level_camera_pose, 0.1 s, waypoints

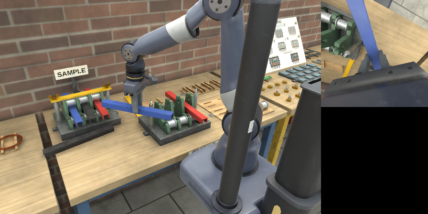R -91 469 821, 0 100 -1, -35 0 -94, 28. Base. Camera 633, 0 50 87, 100 0 0
R477617455500600499465500406028 B500500500

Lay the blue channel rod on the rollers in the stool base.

R496607464500600499435499424000 B500499500
